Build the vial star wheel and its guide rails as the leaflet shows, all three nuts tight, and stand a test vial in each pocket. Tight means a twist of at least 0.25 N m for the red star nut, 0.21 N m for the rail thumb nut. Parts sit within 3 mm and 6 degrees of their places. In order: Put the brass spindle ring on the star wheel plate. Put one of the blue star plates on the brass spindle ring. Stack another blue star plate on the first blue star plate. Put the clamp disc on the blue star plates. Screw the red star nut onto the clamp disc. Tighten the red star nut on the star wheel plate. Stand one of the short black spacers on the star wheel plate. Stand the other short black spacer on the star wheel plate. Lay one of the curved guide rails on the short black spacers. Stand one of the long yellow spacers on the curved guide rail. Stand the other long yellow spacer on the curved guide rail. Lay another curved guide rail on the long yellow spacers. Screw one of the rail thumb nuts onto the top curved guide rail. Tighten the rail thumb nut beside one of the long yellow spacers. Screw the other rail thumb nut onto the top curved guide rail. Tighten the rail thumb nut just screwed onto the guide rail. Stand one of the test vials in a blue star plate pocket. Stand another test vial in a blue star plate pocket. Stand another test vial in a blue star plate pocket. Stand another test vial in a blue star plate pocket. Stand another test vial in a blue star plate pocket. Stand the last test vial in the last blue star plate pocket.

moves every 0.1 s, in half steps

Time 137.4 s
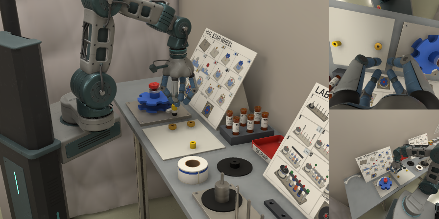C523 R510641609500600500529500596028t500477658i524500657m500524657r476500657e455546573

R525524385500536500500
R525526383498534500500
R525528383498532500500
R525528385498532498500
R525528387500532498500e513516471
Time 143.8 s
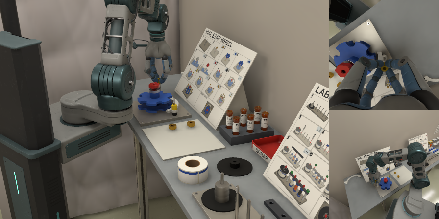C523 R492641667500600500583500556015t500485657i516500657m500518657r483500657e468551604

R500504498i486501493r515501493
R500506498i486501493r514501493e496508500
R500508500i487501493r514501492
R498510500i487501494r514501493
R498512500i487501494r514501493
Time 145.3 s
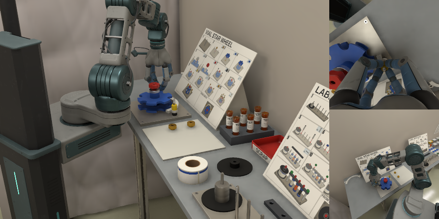C523 R492649667500600500583500556015t500485657i517500657m500518657r483500657e468553606

R500510500i486502493r514502492
R500512500i486502493r514502492
R500512500i487502494r514502493
R500512500t500508496i487502493r514502493
R500512500i487502493r514502493
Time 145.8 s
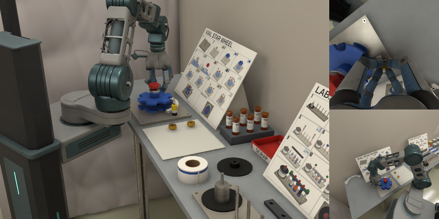C523 R492652667500600500583500556015t500485657i517500657m500518657r483500657e468554607

Ri487502493r513502493
Ri487502494r514502493
Ri487502494r514502493
Ri487502494r514502493
Ri487502493r514502493
Rt500505498i492501496m500491496r508501496
Rt500501499i499500499m500498499r501500499
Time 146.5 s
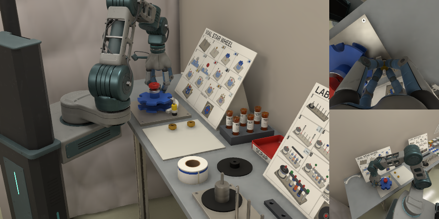C523 R492653667500600500583500556015t500485657i517500657m500518657r483500657e468554607

Rt500498500i502500500m500502500r498500500
Rt500496500i504500500m500504500r496500500
Rt500494500i505500500m500505500r495500500
Rt500494500i505500500m500505500r495500500
Rm500502500r497500500
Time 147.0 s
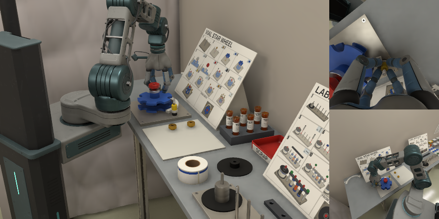C523 R492653667500600500583500556026t500478657i522500657m500524657r478500657e468554607

hold
Rm500499500
R500496500
R500492500
R500484500
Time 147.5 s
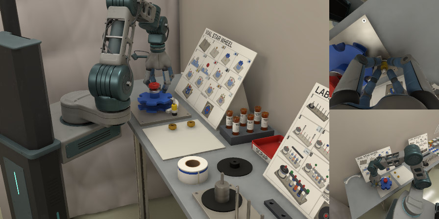C523 R492652667500600500583500556028t500476657i524500657m500524657r476500657e468554607

R500474500
R500462500
R500456500
R500462500
R500476500
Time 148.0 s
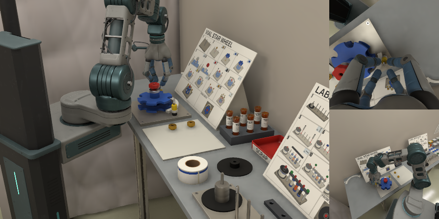C523 R492643667500600500583499556028t500476657i524500657m500524657r476500657e467551604

R500490500
hold
hold
R501496508t500496500i504500500m500504500r496500500
R502492524500498500500t500484500i516500500m500516500r484500500
R508490562500492500500t500475500i528500500m500528500r472500500
